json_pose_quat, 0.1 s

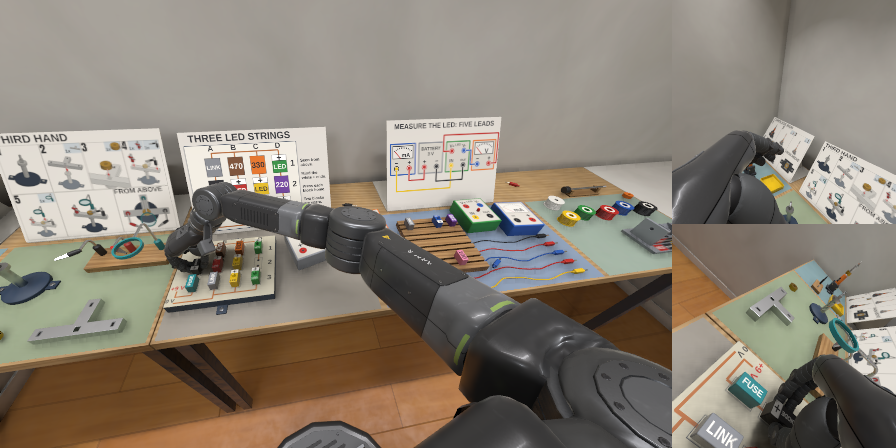R 591 114 45, 8 0 -100, 20 98 2, 16, tips 14 30 123, 22 61 125, 5 60 125, -10 43 56, -21 42 51. L 435 370 440, 77 -22 -60, -50 -79 -35, 96, tips 15 12 123, 21 -106 124, 4 -106 125, -13 -107 122, -28 -104 102. Base. Head -25 40. Camera 100 -34 560, 65 -33 -69, -43 -90 3
{"right": {"position": [0.591, 0.114, 0.045], "rotation": [0.041, 0.103, 0.994, 0.005], "gripper": 0.016, "thumb": [0.014, 0.030, 0.123], "index": [0.022, 0.061, 0.125], "middle": [0.005, 0.060, 0.125], "ring": [-0.010, 0.043, 0.056], "little": [-0.021, 0.042, 0.051]}, "left": {"position": [0.435, 0.370, 0.440], "rotation": [0.036, -0.835, 0.320, -0.446], "gripper": 0.096, "thumb": [0.015, 0.012, 0.123], "index": [0.021, -0.106, 0.124], "middle": [0.004, -0.106, 0.125], "ring": [-0.013, -0.107, 0.122], "little": [-0.028, -0.104, 0.102]}, "base": [0.000, 0.000, 0.000], "head": [-0.444, 0.699]}

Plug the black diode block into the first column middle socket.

{"right": {"position": [0.591, 0.113, 0.065], "rotation": [0.040, 0.104, 0.994, 0.005], "gripper": 0.019, "thumb": [0.014, 0.028, 0.123], "index": [0.021, 0.065, 0.125], "middle": [0.005, 0.064, 0.125], "ring": [-0.010, 0.042, 0.056], "little": [-0.021, 0.042, 0.050]}, "left": {"position": [0.436, 0.370, 0.440]}, "base": [0.000, 0.000, -0.001], "head": [-0.442, 0.697]}
